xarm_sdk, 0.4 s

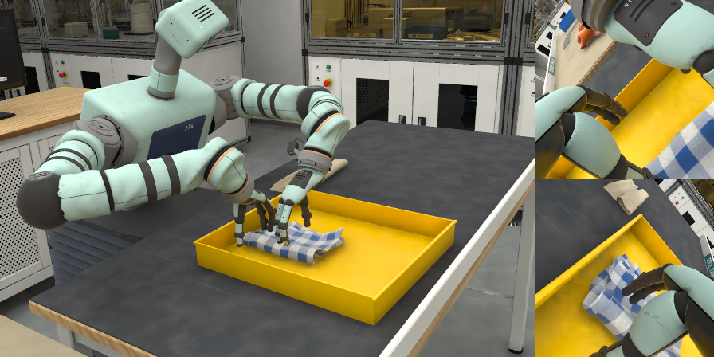R 505 -151 796, 0 0 -100, 4 100 0, 70, tips 13 -2 105, 18 81 105, 3 81 105. L 602 -151 824, 0 0 -100, 2 100 0, 71, tips 13 3 105, 17 -81 105, 3 -81 105. Base. Camera 1144 -994 1289, -54 77 -34, 82 56 -5
right.set_servo_cartesian([504.7, -151.1, 795.6, 179.8, 0.1, 177.6])
right.set_gripper_position(739)
right.move_thumb(12.8, -2.1, 104.6)
right.move_index(17.6, 80.8, 105.5)
right.move_middle(3.1, 80.5, 105.4)
left.set_servo_cartesian([601.9, -151.1, 823.6, 179.8, -0.1, 178.6])
left.set_gripper_position(748)
left.move_thumb(13.0, 2.6, 104.5)
left.move_index(17.5, -80.8, 105.2)
left.move_middle(3.1, -81.1, 105.2)
base.move(0.0, 0.0, 0.0)

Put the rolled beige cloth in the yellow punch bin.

right.set_servo_cartesian([508.1, -123.5, 840.2, 179.7, 0.0, 169.4])
right.move_thumb(12.8, -2.0, 104.6)
right.move_index(17.4, 81.3, 104.8)
right.move_middle(3.2, 81.0, 104.7)
left.set_servo_cartesian([590.5, -64.6, 842.8, 179.9, 0.2, 193.6])
left.set_gripper_position(753)
left.move_thumb(12.9, 2.9, 104.6)
left.move_index(17.4, -81.5, 105.0)
left.move_middle(3.0, -81.3, 105.2)
base.move(0.0, -0.1, 0.0)
